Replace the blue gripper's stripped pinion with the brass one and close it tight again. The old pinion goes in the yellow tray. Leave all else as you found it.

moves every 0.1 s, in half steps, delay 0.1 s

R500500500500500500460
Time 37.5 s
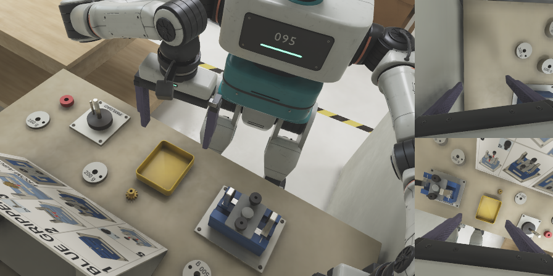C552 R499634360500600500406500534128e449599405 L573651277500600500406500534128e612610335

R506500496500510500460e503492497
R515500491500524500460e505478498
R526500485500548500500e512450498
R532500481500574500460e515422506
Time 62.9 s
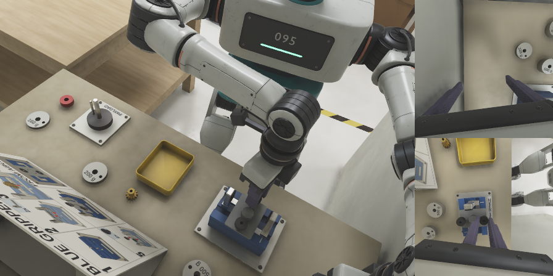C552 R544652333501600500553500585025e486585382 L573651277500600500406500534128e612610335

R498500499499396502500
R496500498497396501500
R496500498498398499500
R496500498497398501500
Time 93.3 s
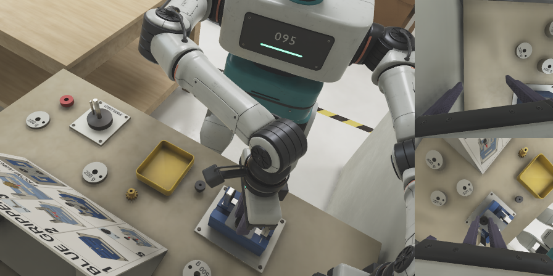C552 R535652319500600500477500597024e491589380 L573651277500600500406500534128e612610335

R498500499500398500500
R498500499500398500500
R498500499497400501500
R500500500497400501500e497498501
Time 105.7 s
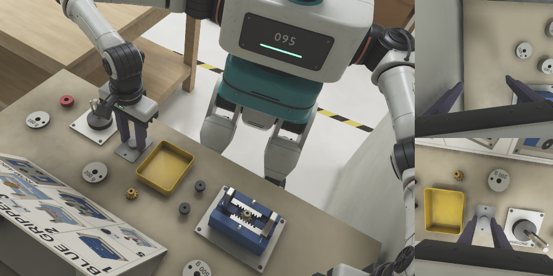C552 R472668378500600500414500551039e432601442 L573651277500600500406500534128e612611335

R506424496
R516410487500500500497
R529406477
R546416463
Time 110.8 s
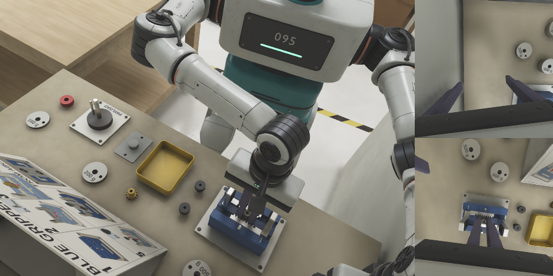C552 R539656326500600500414500551014e488590381 L573651277500600500406500534128e612611335

R500470500
R500452500
R499434502
R492430508
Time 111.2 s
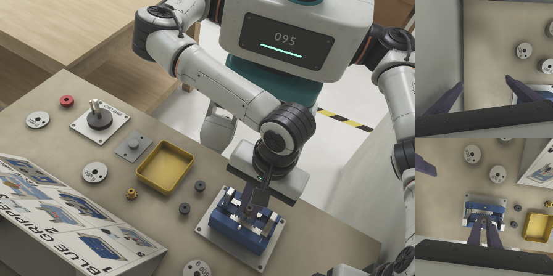C552 R539647326500600500414500551014e489585382 L573651277500600500406500534128e612610335

R480436516
R456456534
R433478552e418484542
R419492564e405490551
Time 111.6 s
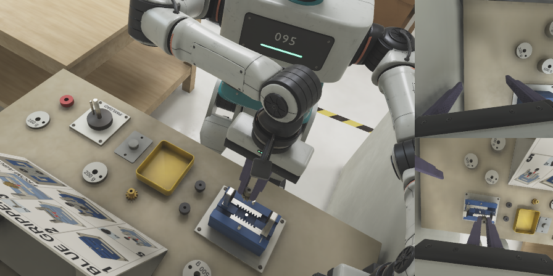C552 R532636331500600499414500551014e479580387 L573651277500600500406500534128e612610335

R415498569e407498557
R415504569e412506561
R416510567e418510566
R418520566
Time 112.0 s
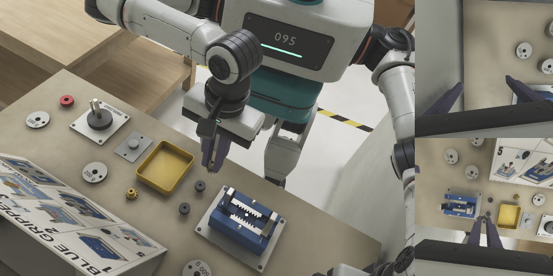C552 R514635346500600499414500551014e459581400 L573651277500600500406500534128e612611335

R421534565
R431556556
R444572546
R464576528
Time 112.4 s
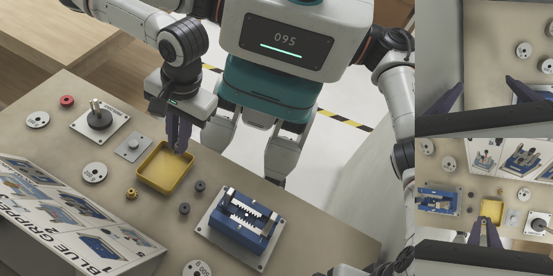C552 R497645358500600500414500551014e445588414 L573651277500600500406500534128e612611335

R483568515
R493550506
R497528501
R500512500
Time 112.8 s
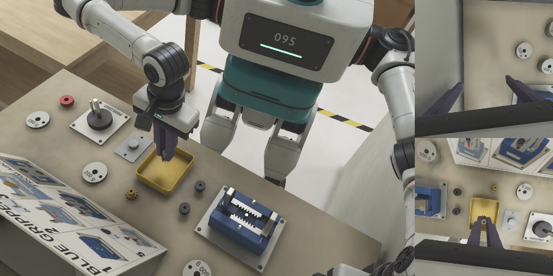C552 R494658361500600500414500551014e442594416 L573651277500600500406500534128e612611335

hold
hold
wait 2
R501506498
R501514498e500498500
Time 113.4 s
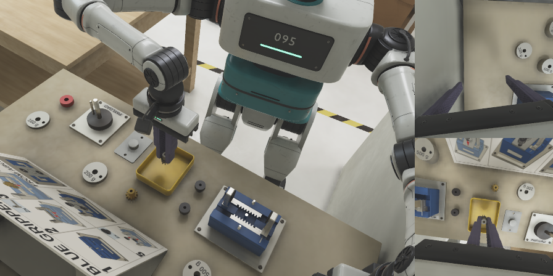C552 R494659361500600500414500551014e442594416 L573651277500600500406500534128e612611335

R500522500
R502522501498500499500
R500524500
R500524500
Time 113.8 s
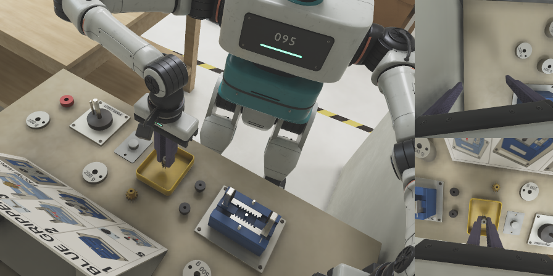C552 R494664361500600500414500551014e442595416 L573651277500600500406500534128e612611335

R500522500
R500520500
R500516500
R500510500500500500516
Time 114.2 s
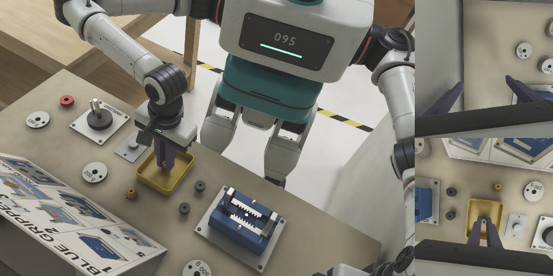C552 R494668361500600500414500551014e442597415 L573651277500600500406500534128e612611335

hold
hold
hold
hold
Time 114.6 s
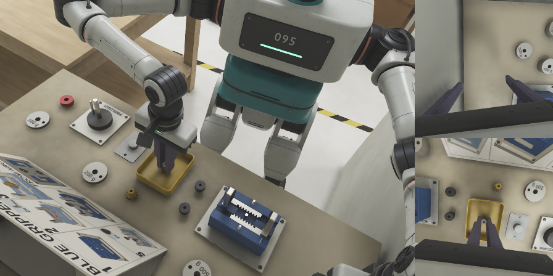C552 R494669361500600500414500551030e442598415 L573651277500600500406500534128e612611335

hold
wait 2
R500490500
R498478499500500500509
R496462494
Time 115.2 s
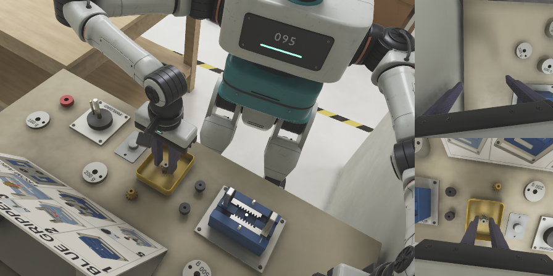C552 R494667361500600500414500551030e442597416 L573651277500600500406500534128e612611335

R488452486
R468458467500496500500
R447472450500494500500
R438488440500492500500
